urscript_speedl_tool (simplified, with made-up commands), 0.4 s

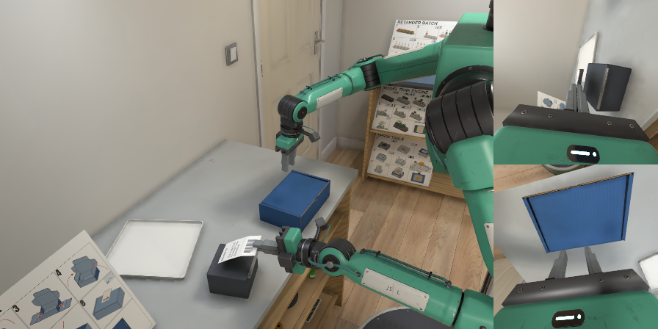R 91 673 1101, -8 100 5, -55 0 -83, 35. L -20 686 733, -86 21 46, 20 98 -6, 0. Base. Camera 1649, -4 52 86, 100 7 0

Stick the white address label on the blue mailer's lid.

right: speedl(in_tool([0.000, 0.002, 0.000, 0.00, 0.00, 0.00]), a=5)
right: rq_move(173)
left: speedl(in_tool([0.073, 0.004, -0.001, 0.01, 0.07, 0.03]), a=5)
left: rq_move(254)
set_base([0.000, 0.000, 0.000])
